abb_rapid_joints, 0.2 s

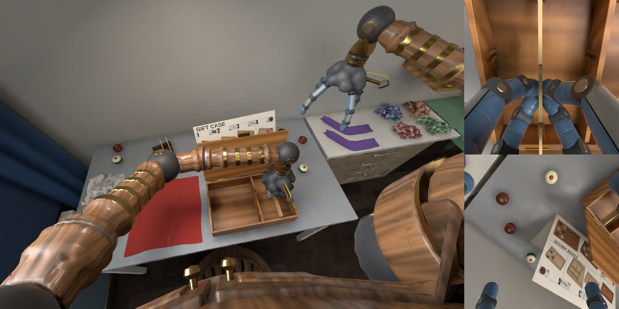R joints 79 88 -83 110 91 -97 -59, 584 -503 414, 0 0 -100, 0 100 0, 195, tips 0 -110 179, 109 0 179, 0 109 179, -109 0 179. L joints -8 55 -88 91 60 -92 53, 392 -269 111, -9 1 -100, -70 71 7, 4, tips 0 10 178, 11 -2 178, 1 -13 178, -11 0 178. Torso joints 478. Base. Camera 107 -19 910, 55 -11 -83, -19 -98 0
T_ROB_R: MoveAbsJ [78.9,88.2,-82.7,109.6,90.7,-97.5,-59.4], vmax, fine, tool0;
T_ROB_R: g_MoveTo 195.4;
T_ROB_R: Set_thumb [0.0,-109.6,178.9];
T_ROB_R: Set_index [109.4,0.0,179.0];
T_ROB_R: Set_middle [0.0,109.4,179.0];
T_ROB_R: Set_ring [-109.4,0.0,179.0];
T_ROB_L: MoveAbsJ [-8.3,55.3,-88.0,91.2,60.4,-91.7,52.9], vmax, fine, tool0;
T_ROB_L: g_MoveTo 3.8;
T_ROB_L: Set_thumb [0.0,10.3,177.7];
T_ROB_L: Set_index [11.4,-2.3,178.2];
T_ROB_L: Set_middle [0.8,-13.1,177.8];
T_ROB_L: Set_ring [-10.6,-0.3,177.7];
Set_torso [477.7];
Set_base [0.0,0.0,0.0];

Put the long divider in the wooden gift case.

T_ROB_L: MoveAbsJ [-8.6,54.9,-87.5,89.8,61.6,-91.6,51.8], vmax, fine, tool0;
T_ROB_L: g_MoveTo 0.0;
T_ROB_L: Set_thumb [-2.0,-9.7,163.7];
T_ROB_L: Set_index [-18.6,8.8,155.2];
T_ROB_L: Set_middle [-7.1,6.0,165.8];
T_ROB_L: Set_ring [13.4,-10.3,160.7];
Set_base [0.0,0.2,0.0];
